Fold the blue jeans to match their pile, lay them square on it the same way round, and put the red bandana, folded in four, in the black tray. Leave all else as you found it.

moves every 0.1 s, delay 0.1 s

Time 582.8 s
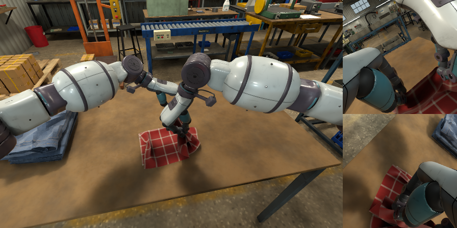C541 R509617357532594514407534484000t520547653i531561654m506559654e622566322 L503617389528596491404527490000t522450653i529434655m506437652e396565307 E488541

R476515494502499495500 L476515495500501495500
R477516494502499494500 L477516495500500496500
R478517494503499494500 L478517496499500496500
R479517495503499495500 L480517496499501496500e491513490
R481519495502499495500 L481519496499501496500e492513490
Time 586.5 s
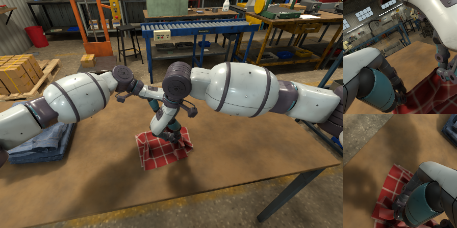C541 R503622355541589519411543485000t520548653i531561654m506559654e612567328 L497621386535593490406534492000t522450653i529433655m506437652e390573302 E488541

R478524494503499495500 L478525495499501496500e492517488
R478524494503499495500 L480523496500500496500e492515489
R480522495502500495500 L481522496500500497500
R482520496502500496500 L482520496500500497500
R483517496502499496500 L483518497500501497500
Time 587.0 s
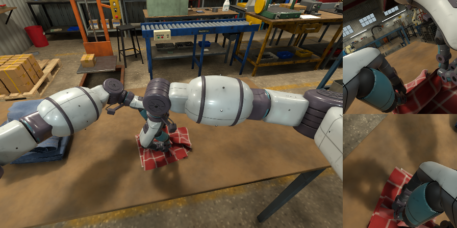C541 R494633352548585522416552485000t520548653i531561654m506559654e599572332 L488633383541591489409540492000t522450653i529433655m506437652e386581296 E488541

R486515496502499497500 L486516497
R489512496501499498500 L490512497500500498500
R494508498501500499500 L493508498
hold
hold
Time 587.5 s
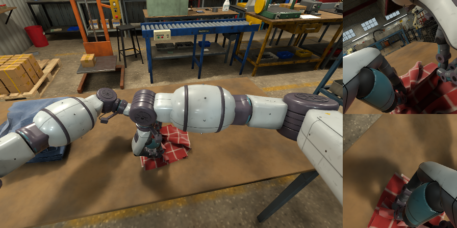C541 R487640351552582524419556486000t520548653i531561654m506559654e590576334 L481640382544589489410544492000t522450653i529433655m506437652e385587291 E488541

R500500500
hold
hold
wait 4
R499499500499500503500t506537483i497476488m501490494
R498498500498500506500t504523490i498489495m500501498e511500496
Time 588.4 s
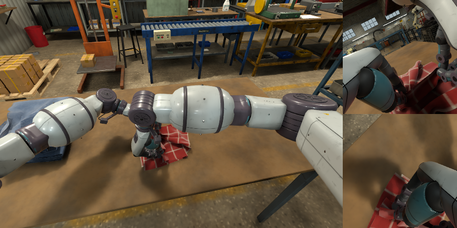C541 R487640351552582524418556486000t520548653i531561654m506559654e590576334 L481640382544589489410544492000t522450653i529433655m506437652e385587291 E488541

R498497500496501511500t502493499i499515501m500519502
R498496500495501514500t501471500i499529501m501534503
R500497500494501517500t502466500i500535499m501534501
R500496500494501518500t500472501i500525499m501520500
R502495501494501519500t500489500i500512499m501510499
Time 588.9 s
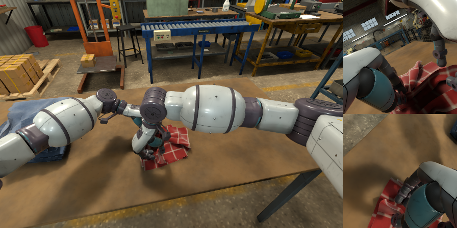C541 R485639350536592518409539484040t521528653i530587656m505589656e599579330 L481640382544589489410544492000t522450653i529433655m506437652e385587292 E488541

R503496501493500519500t500498501i500503500
R505496502493500519500t500501500e531509480
R505496502493500519500e529508480
R505496502494500519500
R505497502493500519500
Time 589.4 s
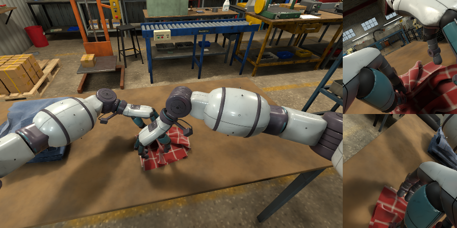C541 R485637350505600507402506481061t521517653i530598655m506598655e614583321 L481640382544589489410544492000t522450653i529433655m506437652e385587291 E488541

R505497502494500518500
R505498502494500516500
R503498501495500513500
R503499501496500510500
hold
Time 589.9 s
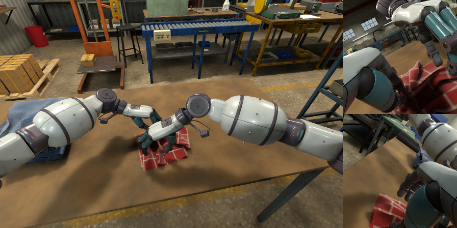C541 R486635350476597497405476482061t521517653i530598655m506598655e623590311 L481640382544589489410544492000t522450653i529433655m506437652e384587292 E488541

R500501500499500502500
hold
hold
hold
R503502500
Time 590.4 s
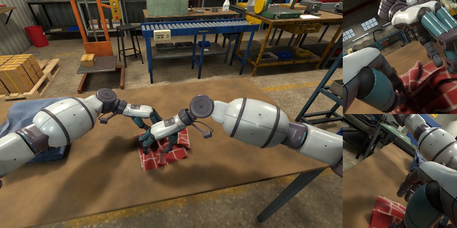C541 R486635351471596495406471483061t521517653i530598655m506598655e624592309 L481640382544589489410544492000t522450653i529433655m506437652e385587292 E488541

R505504501
R506507501500501500500
R505509501
R501511500
R496511500
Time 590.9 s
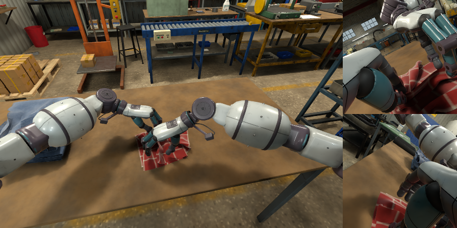C541 R488638351471596495406471484061t521517653i530598655m506598655e626592308 L481640382544589489410544492000t522450653i529433655m506437652e385587292 E488541

R491508499e495502503
R489504498
R488501497
R487500496
R486500496
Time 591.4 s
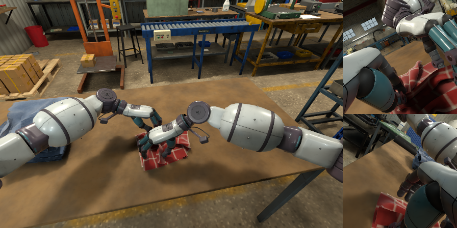C541 R483641350471596495406471484061t521517653i530598655m506598655e623594309 L481640382544589489410544492000t522450653i529433655m506437652e385587292 E488541

R485500497
R485500497
R486499497
R486500496
R486500496
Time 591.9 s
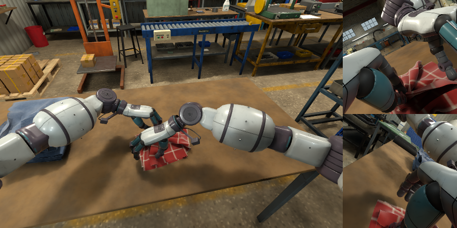C541 R476640348471596495406471484061t521517653i530598655m506598655e618596312 L481640382544589489410544492000t522450653i529433655m506437652e385587292 E488541

R486500496e492501506
R487500496e492500506
R486500496e491501505
R486498496e491502504
R487499496e492502504
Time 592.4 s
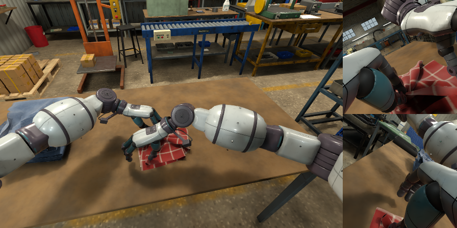C541 R469640346471596495406471484061t521517653i530598655m506598655e613597314 L481640382544589489410544492000t522450653i529433655m506437652e385587292 E488541

R489500496 L500501500
R491500497
R493500498
Rt500501500
hold
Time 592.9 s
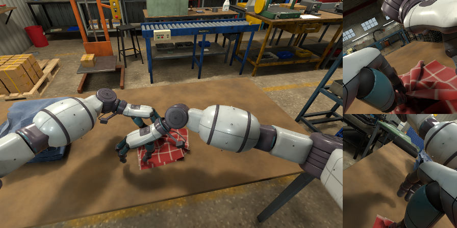C541 R464640345471596495406471484061t521517653i530598655m506599655e609597316 L481640382544589489410544492000t522450653i529433655m506437652e385587292 E488541

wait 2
R498500499 L499500500i500526488
R495499499 L499499500t503476489i500516492m500501498
R494499498 L498499500t501499497i501498498m500489501
R494499499 L498498499t500515500i501485500m500483502
R495499499 L498499499t500519501i501484500m500481503
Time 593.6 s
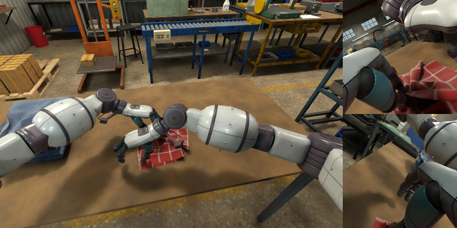C541 R463640345471596495406471484060t521518653i530598655m506599655e608598317 L481640382544589489410544492000t522449652i529432654m506435652e384587291 E488541

R494498499 L498499500t499519502i500485501
R495499499 L498499500t500508501i500494500m500495501
R495499499 Li500499500
L499499499t500499500
hold
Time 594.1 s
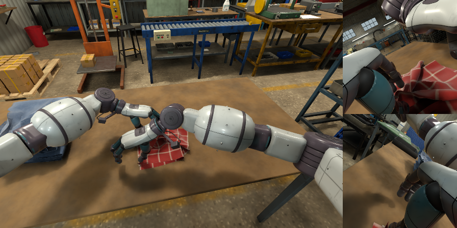C541 R460639344471596495406471484060t521518653i530598655m506598655e606598318 L480639382544589489410544492032t521468653i530416655m506416655e384587291 E488541

R500500500
hold
hold
R499492500500501499500 L496496500499501501500e498493502
R498483499501502498500 L492491500499501502500e495488502
R498474499501503497500 L487484500500500503500
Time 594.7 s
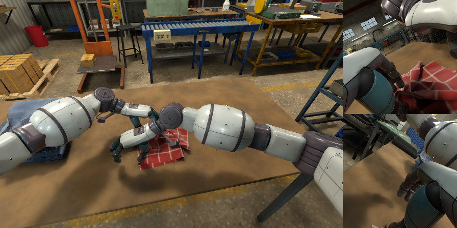C541 R460637344472596495405472484060t521518653i530598655m506598655e605598318 L479638381543589488410543493031t521467653i530416655m506416655e383586291 E488541

R499471499500504496500 L486483498499500504500
R504469500499506496500e504479509 L484481499499500506500
R511469502498508496500 L485482500499500506500
R521471503497509495500 L487482500499500506500
R529472504496509495500 L489483500499500506500
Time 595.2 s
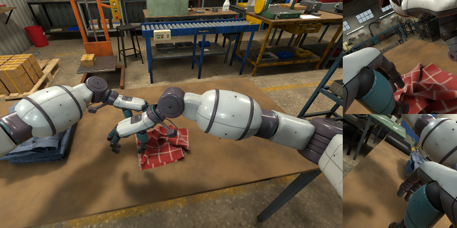C541 R462623344478598497403478494060t521518653i530598655m506599655e607589322 L471629381536592488407535492031t521467653i530417655m506416655e379578291 E488541

R536474506496509495500 L489482501500500507500
R540477507496508496500 L489484500500500507500e494479503
R542481508497508496500 L490485501499500506500e496479503
R543484508497509495500 L490486501499500506500
R541489508496510495500 L491487501499501506500
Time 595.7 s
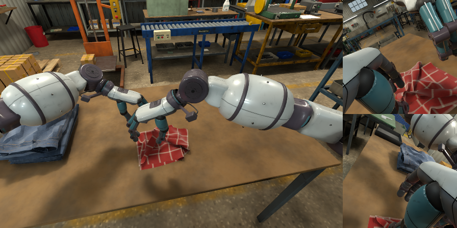C541 R482611347485599494402486511060t521518653i530598655m506598655e621579318 L465622381526596487403525491031t521467653i530417655m506416655e375569292 E488541

R538493508496510497500e528484484 L490489501499501506500
R537496509496510498500 L490489502500500505500
R537496509495511499500 L490489502500500505500
R537497510495512499500 L491489502500500505500
R538497511495512499500 L492490502499500505500
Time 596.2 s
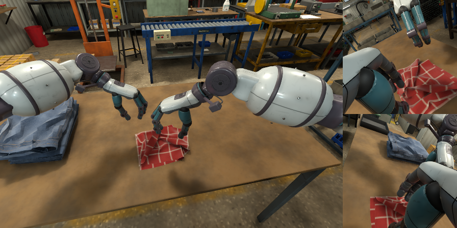C541 R501608351487599489405491530060t521518653i530598655m506598655e636571309 L460615382516598486402515492031t521467653i530417655m506416655e374562293 E488541

R538498512496512499500 L492491503499500505500
R539498513496512499500e522485479 L492490503499500505500
R539499514496512499500 L492492503499500505500
R539498514495512499500 L492492503500500505500
R538500513496511499500 L493494503500500505500
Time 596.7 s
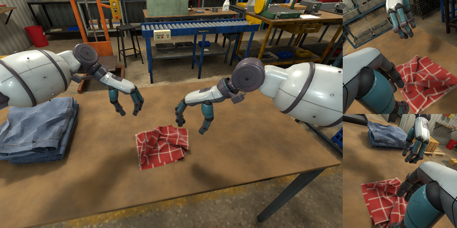C541 R521606358486598485413495550060t521518653i530598655m506598655e648565298 L455611383508599485401507491031t521467653i530417655m506416655e374556294 E488541

R535500513496510499500 L494495503500500505500
R529500511497508499500 L496496503499500504500
R521499508498506499500 L497497502
R511500504 L498499501500500501500e501494502
hold
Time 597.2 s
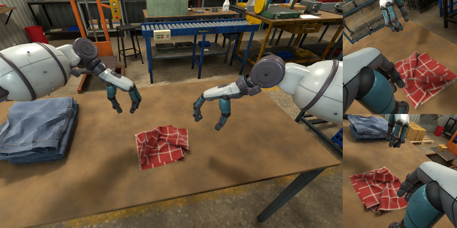C541 R535606363484597481422499562060t521518653i530598655m506598655e655561289 L452609384502599484400501491031t521467653i530417655m506416655e375553295 E488541

hold
hold
hold
R499502503500497500500t500503500i500496500m500496500 L500499500
R497503505501493500500t500507500i500493500m500493500 L499499500
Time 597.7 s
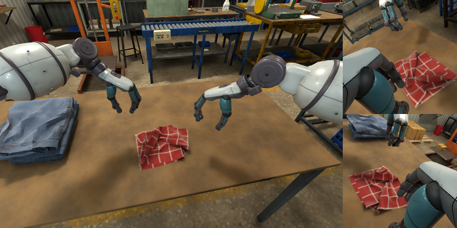C541 R536607363485597481422500562060t521518653i530598655m506598655e655561289 L452609385502599485400500491031t521467653i530417655m506416655e375552295 E488541

R496505508501489500500t500510500i500490500m500490500 L497499500
R494507509502486499500t500511500i500489500m500489500 L496499501
R494508511502484499500t500510500i500494500m500495500e486507518 L495498501
R492508511503482499500t500503500i500494500m500495500 L496498501
R493509511503482500500t500503500m500497500 L495498500
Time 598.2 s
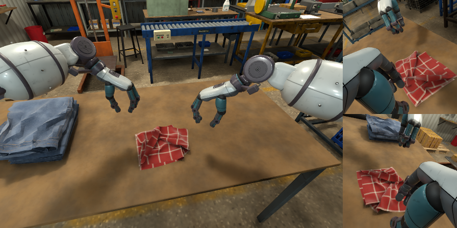C541 R533609367490598481410499543034t521531653i530586655m506586655e650564295 L451608385502599485400500491031t521467653i530417655m506416655e375551295 E488541

R492509510503481500500i500497499m500498499 L495497501
R493510510502482499500t501510498i500493498m500496499 L495497501
R492509510502482499500t500501500i500499500m500499500 L495498501
R492510510503482499500t500504499i500497500m500498500 L495498501
R492510509503481499500t499496501i500504501m500501501 L494498500
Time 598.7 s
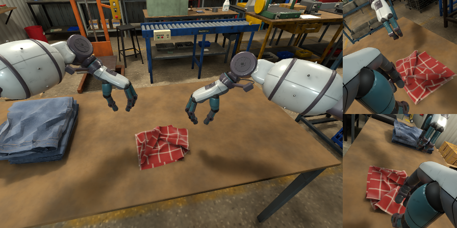C541 R530614372496599484401498512024t522536653i530580654m506582654e641569305 L448607385502599485400500491031t521467653i530417655m506416655e374551295 E488541

R492510509503482499500m500501500 L495497500
R492510508502482499500e477504519 L494497500
R492510508503482499500i500501500 L495497501
R492510508503481499500 L494497501
R492512507502481499500 L494498501
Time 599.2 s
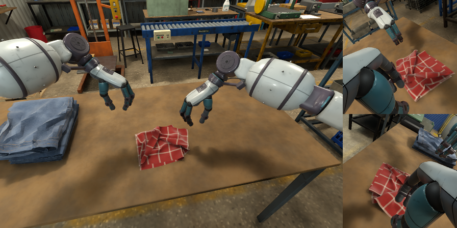C541 R526619377501599489402499479029t521533653i530583654m506583654e630573314 L446606385502599485400500491031t521467653i530417655m506416655e373551294 E488541

R492511507502482500500 L494497501
R492511507502482500500 L494497501
R492511506502482501500 L494497500
R491512506502482501500 L494497500
R491512506502482501500e477502513 L494497501
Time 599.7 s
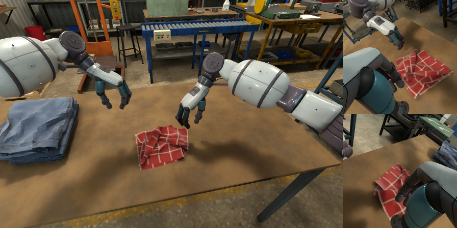C541 R522625381503600493414499449029t521533653i530583654m506583654e618577321 L442604386502599485400500491031t521467653i530417655m506416655e373550293 E488541

R491512506502481501500e477501513 L494497501
R492512506502481501500e476501513 L494497501
R492513505502482501500 L494498501
R491512505502482501500 L494497501
R492513504502483501500 L494497501
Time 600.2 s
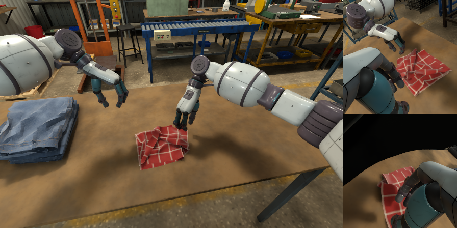C541 R518632384501600497435499424029t521533653i530583654m506583654e606578327 L439603386502599485400500491031t521467653i530417655m506416655e372550293 E488541

R492512504502484501500 L494497501
R494509503502487500500 L495498501e499495500
R495506502501491500500 L496499500
R497504501500495500500
L499498500
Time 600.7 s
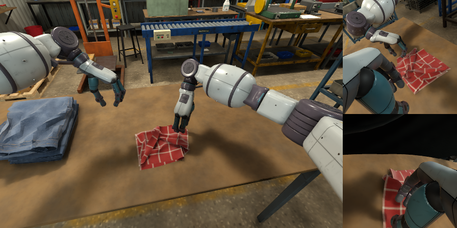C541 R515636385500600500454500411029t521533653i530583654m506583654e597580331 L437601386502599485400500491031t521467653i530417655m506416655e372548292 E488541

hold
hold
hold
R500504499
R500509499501500500500
R501512499
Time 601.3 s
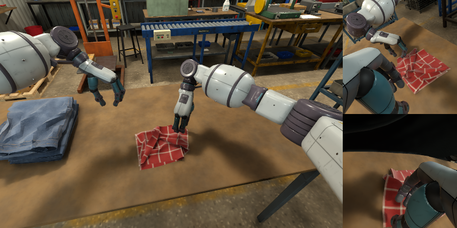C541 R515637386500600500455500411029t521533653i530583654m506583654e596580331 L437601386502599485400500491031t521467653i530417655m506416655e372548292 E488541

R501511499e500501499
R501511499
R500510499
R500507499
hold
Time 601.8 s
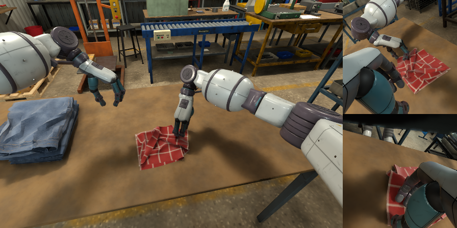C541 R515643385500600500455500411029t521533653i530583654m506583654e596582330 L437602387502599485400500491031t521467653i530417655m506416655e372548293 E488541

R500500501
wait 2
R500501500
R500502500
R500503500
R500503500
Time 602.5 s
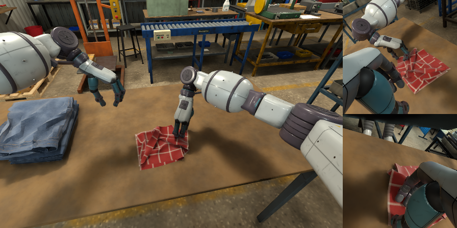C541 R515644385500600500455500411029t521533653i530583654m506583654e596582330 L437602386502599485400500491031t521467653i530417655m506416655e372548293 E488541

R500503500
hold
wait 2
Rt500504500i500498500m500497500
Rt500506500i500496500m500496500
Rm500496500
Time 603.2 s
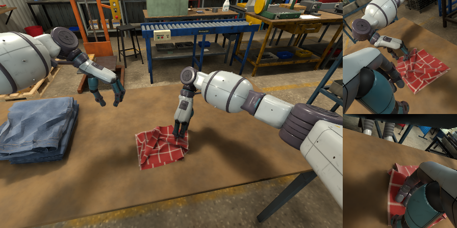C541 R515644385500600500455500411028t521534654i530582654m506582654e596583330 L437602387502599485400500491031t521467653i530417654m506416655e372548293 E488541

Rt500506499i500496500m500495500
Rt500507499i500496500m500496500
Ri500496500m500495500
Rt500504500i500496500m500495500
Rt500503500i500496500m500495500
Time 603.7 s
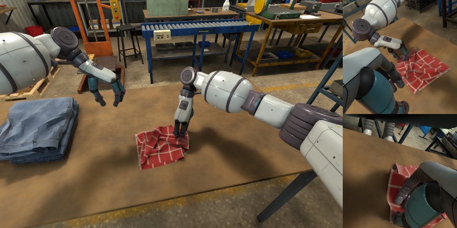C541 R515644385500600500455500411014t521541653i530576654m506575654e596583330 L437601387502599485400500491031t521467653i530417655m506416655e372548293 E488541

Rt500503500i500496500m500495500
Rt500504500i500496500m500495500
Rt500504500i500495500m500495500
Rt500504500i500496500m500495500
Rt500505500i500495500m500495500
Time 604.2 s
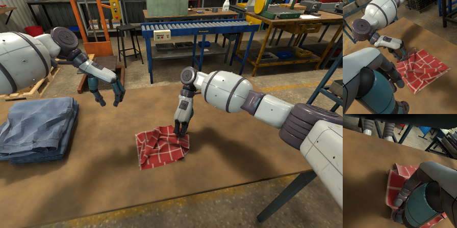C541 R515644385500600500455500411004t521545653i530570655m506567654e596583330 L437601387502599485400500491031t521467653i530417655m506416655e372548293 E488541

Rt500505500i500495500m500495500
Rt500506500i500495500m500495500
Rt500506500i500494500
Rt500508499i500494499
Rt501510497i500494498m500497499
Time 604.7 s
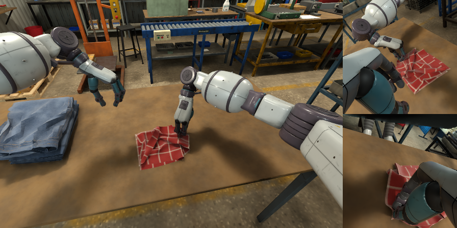C541 R515644386500600501455501411000t521549654i530564655m506561655e596582330 L437601387502599485400500491031t521467653i530417655m506416655e372548293 E488541

Rt503524491i499486494m500493496
Rt505537483i498478489m501489493
R500503499t505539481i498476488m501488493
hold
hold
R500503500
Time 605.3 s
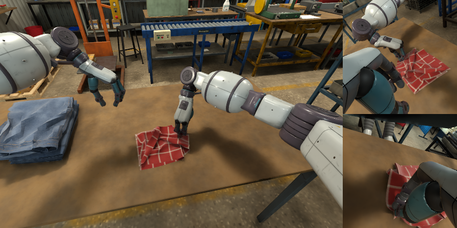C541 R515644385500600501455501411000t520554653i531562655m505557653e596583330 L437602387502599485400500491031t521467653i530417655m506416655e372548293 E488541

Rm502491495
hold
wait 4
R498501498501500499500
R495497497501501499500
R492493495502502499500
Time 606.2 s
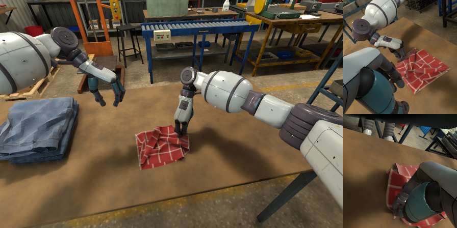C541 R515644385500600501455501411000t520553653i531562655m506558653e596583330 L437602387502599485400500491031t521467653i530417655m506416655e372548293 E488541

R490488493503502499500
R489486491503503498500
R487486491503503498500t506536482
R487487491503503498500
R486487491503503498500
